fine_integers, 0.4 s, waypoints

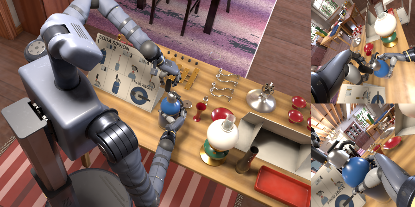R 520 -55 143, 36 92 -13, 93 -37 1, 94, tips 16 -11 123, 21 98 125, 4 98 125, -12 97 122, -26 93 108. L 512 -14 311, -1 1 -100, -79 61 1, 31, tips 15 -24 124, 24 -70 125, 7 -70 125, -10 -40 66, -21 -39 60. Base. Camera -195 -606 1392, 43 40 -81, 75 -65 8
51975,-5536,14310,-15879,-10886,-14030,9411,1559,-1118,12334,2140,9790,12547,443,9795,12531,-1204,9693,12167,-2646,9343,10758,51194,-1393,31113,13804,-28192,-125,3121,1515,-2369,12408,2358,-6973,12541,660,-7007,12537,-962,-4004,6627,-2144,-3914,5973,0,0,0

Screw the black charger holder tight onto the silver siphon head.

51850,-5528,13686,-15944,-10906,-13905,7927,978,1696,12739,2005,7732,12669,406,8712,12528,-1160,9291,12196,-2614,9250,10817,51564,-1502,31139,23595,-20689,-82,3146,1534,-2334,12421,2332,-7008,12541,659,-7035,12540,-968,-4028,6560,-2130,-3916,5979,-2,2,-5
